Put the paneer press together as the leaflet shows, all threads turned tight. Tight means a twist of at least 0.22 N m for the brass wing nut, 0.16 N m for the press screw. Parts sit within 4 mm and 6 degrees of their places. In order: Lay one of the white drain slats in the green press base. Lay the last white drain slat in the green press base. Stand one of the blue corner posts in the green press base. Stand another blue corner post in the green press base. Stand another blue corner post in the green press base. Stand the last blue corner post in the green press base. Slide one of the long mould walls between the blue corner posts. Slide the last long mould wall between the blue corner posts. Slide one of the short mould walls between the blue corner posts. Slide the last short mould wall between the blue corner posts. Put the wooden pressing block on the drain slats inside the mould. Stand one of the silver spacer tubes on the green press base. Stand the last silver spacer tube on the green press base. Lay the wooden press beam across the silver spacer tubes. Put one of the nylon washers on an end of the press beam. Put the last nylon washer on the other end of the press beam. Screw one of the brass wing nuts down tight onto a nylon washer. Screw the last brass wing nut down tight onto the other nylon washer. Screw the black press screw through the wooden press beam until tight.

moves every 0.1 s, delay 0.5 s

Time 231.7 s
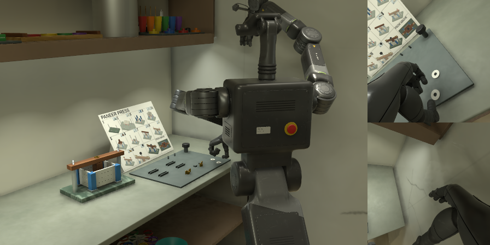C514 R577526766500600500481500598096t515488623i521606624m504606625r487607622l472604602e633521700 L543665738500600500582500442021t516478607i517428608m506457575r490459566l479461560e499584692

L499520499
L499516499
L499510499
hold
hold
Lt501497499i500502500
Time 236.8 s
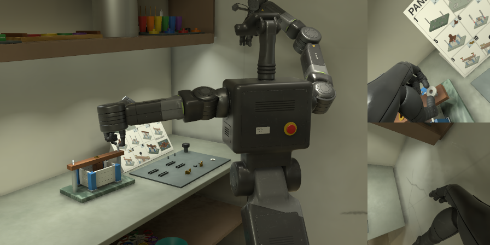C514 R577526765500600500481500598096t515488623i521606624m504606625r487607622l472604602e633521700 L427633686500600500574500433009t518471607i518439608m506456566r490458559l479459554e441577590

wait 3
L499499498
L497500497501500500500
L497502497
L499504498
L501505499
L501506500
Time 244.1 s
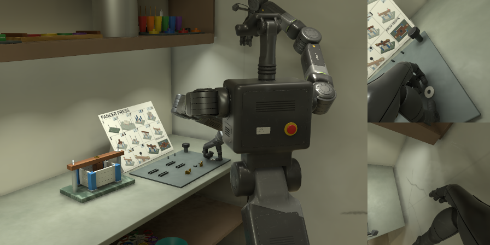C514 R577526766500600500481500598096t515488623i521606624m504606625r487607622l472604602e633521700 L536672749500600500581500442021t517478606i517428607m506456574r490460566l478461560e500589691

Lt500503498i501503498m500500499r500500498l500500499
Li501504498m500500497r500500497l501500497
Lt500498498i501506498
Li500504499m500500497r500500497l501500497
Lm500500497r500500497
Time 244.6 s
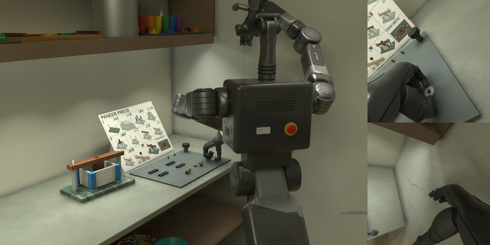C514 R577526765500600500481500598096t515488623i521606624m504606625r487607622l472604602e633521700 L536672749500600500581500442008t517470608i518436608m506456574r490460566l478461560e500589691

Lt500498499m500500497l500500498
Lm500500497r500500497l500500498
Lm500500497l500499498
L499498499
L496490497m500499498r499499499l500499499
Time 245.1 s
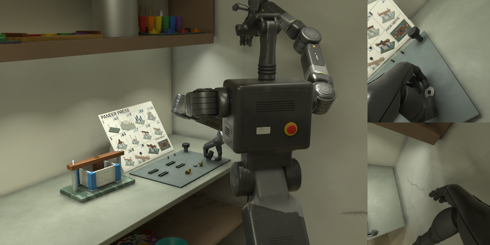C514 R577526766500600500481500598096t515488623i521606624m504606625r487607622l472604602e633521700 L536672749500600500581500442009t518471606i518438608m506456570r491460562l479461556e500589691

L491481494
L479473487e470478496
L467470478r500499499l500499499e459475492
L454469470500501500500e446472484
L447471464e440474476
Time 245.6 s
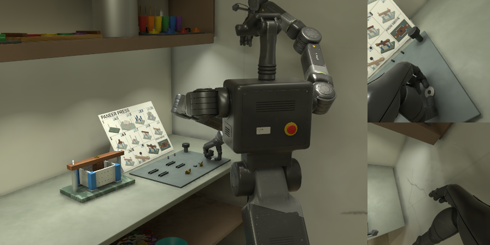C514 R577526766500600500481500598096t515488623i521606624m504606625r487607622l472604602e633521700 L536672749500600499581500442009t518471607i518438608m506456566r491460559l479460553e500589691

L441473462500502500500r500499499e436476467
L439475461e439477461
L439477460
L440478460499501500500
L439480459
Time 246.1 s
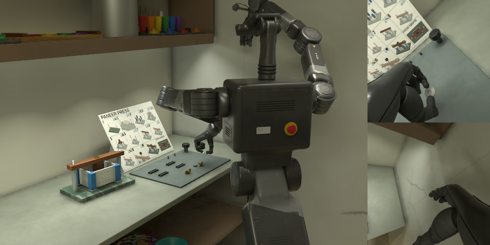C514 R577526766500600500481500598096t515488623i521606624m504606625r487607622l472604602e633521700 L522659740500600500581500441009t518471607i518438608m506455565r490459558l478458552e484580687

L440480460500502500500e453489432
L440482460e458492426
L440482461e466498419
L439483460499501501500e473506413
L439484459
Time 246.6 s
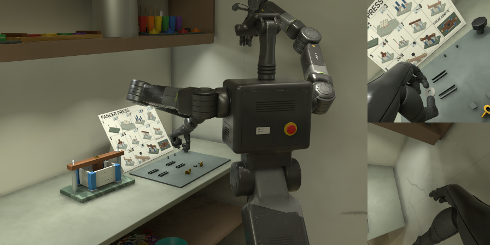C514 R577526765500600500481500598096t515488623i521606624m504606625r487607622l472604602e633521700 L493648719500600500580500439009t518471607i518438608m506455565r490458557l478458552e456569666

L439485459500501501500
L439485459500501500500e504521411
L439486459e512525418
L439486460500501500500e518525427
L438487460500502501500e522522437
